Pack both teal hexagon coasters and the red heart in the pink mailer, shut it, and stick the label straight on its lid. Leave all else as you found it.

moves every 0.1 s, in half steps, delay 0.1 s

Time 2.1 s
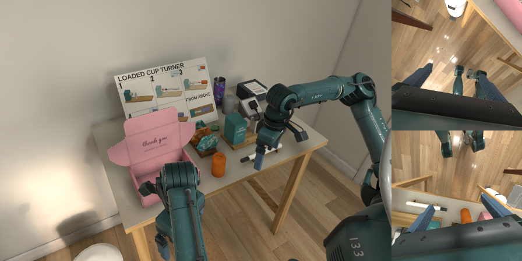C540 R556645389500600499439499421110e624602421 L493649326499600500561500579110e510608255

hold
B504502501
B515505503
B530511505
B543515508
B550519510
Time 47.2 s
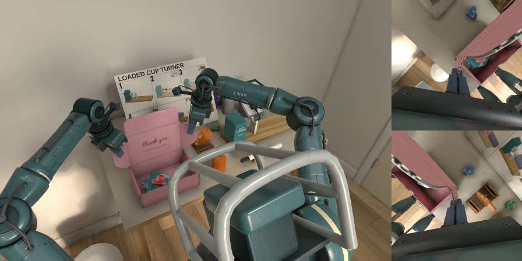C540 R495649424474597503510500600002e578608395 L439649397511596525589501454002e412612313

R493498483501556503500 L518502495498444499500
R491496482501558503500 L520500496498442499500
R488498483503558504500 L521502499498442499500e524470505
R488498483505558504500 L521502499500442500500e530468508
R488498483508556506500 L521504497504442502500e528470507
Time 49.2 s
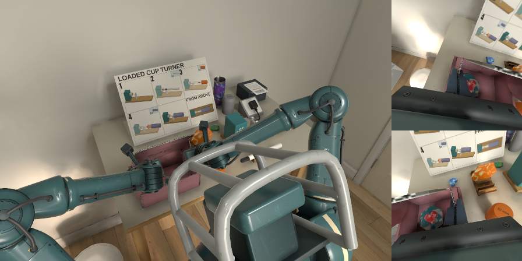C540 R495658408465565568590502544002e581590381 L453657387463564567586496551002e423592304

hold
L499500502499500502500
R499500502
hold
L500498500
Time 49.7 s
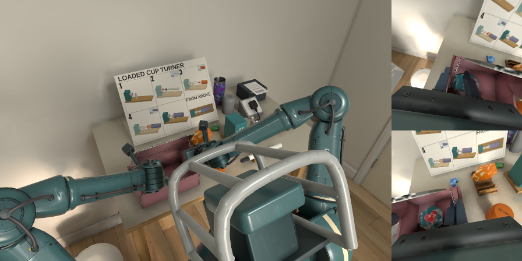C540 R495658408465564568589502545002e581590381 L453658387463564567587498550032e423592304

L504488491
L513476477
L526460464498502504500
L539446456494508508500e520468463
L551440462484522519500e531464468
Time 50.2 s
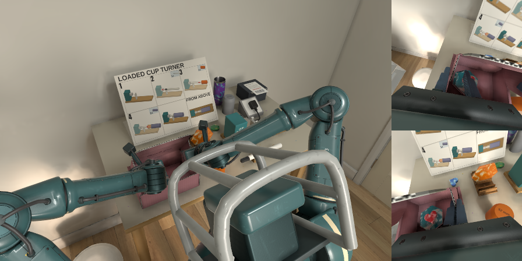C540 R495658408465565568589502545002e581590381 L456653383463564567587499549032e424590300

L560438476476534531500e539468483
L565438489472542535500e539474497
L561438498469544536500e526488515
L548442512469544536500e513502533
L534450527470546534500
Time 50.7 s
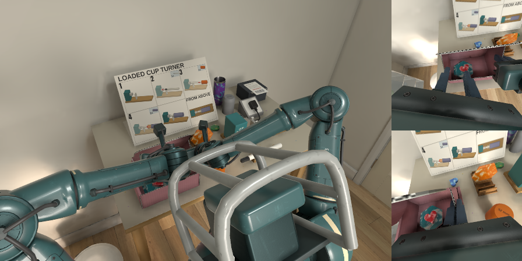C540 R495658408465564568589502545002e581590381 L472636377465568564593532518032e433582297

L522458537470548534500
L512464539471548533500
L507474532472548531500
R500500500 L504486520470548530500
L503494512470548530500e502508519
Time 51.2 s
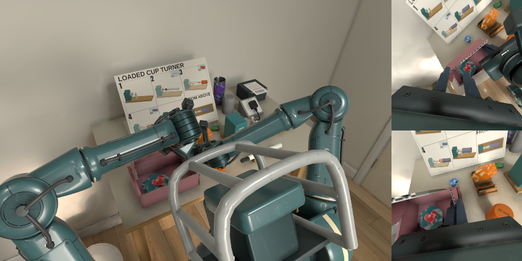C540 R495658408465565568589502545002e581590381 L477625385469575558575557467032e436585307

L500500509474548527500e501508516
L497510510479540521500e495512515
L494518513484530515500e492514516
L489530519489516508500e492514516
L487536523496506503500
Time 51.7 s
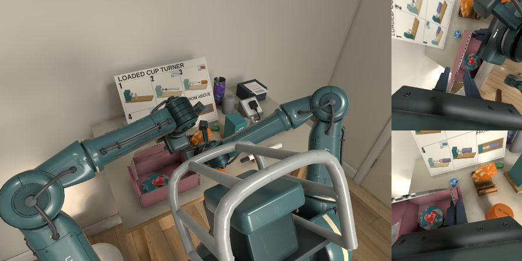C540 R495658408465564568589502545002e581590381 L477626388473581551542558430032e435588312

L490532520
L492522512
L497512507
L499504502
hold
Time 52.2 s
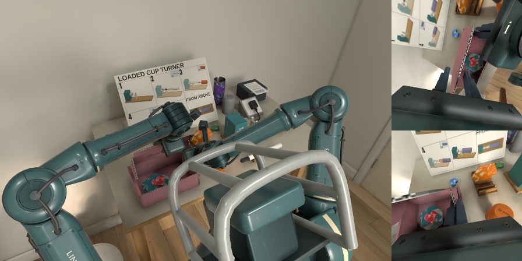C540 R495658408465564568589502545002e581590381 L475633392473582551539557428032e434591315

hold
R500500500500500500540 L500500500499500502468
R500500500500500500540
R500500500499500502540
R500500500499500502537
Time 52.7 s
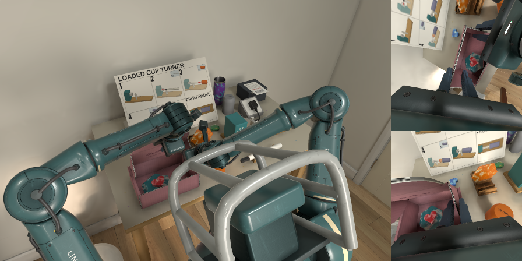C540 R495658408465565568589502545018e581590381 L475633392472582550539557428019e434591315

hold
hold
L500502500501500498500
hold
R503494495
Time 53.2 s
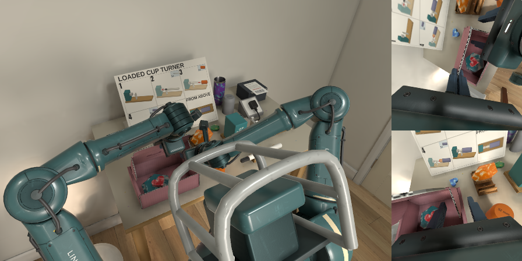C540 R495658408464565568589502545051e582591381 L475633392472582551538558428002e434591315

R508484484
R518472476e529506499 L500500500
R531460473496500498500e550510497
R548460496486498493500e571516494
R561464534474498490500
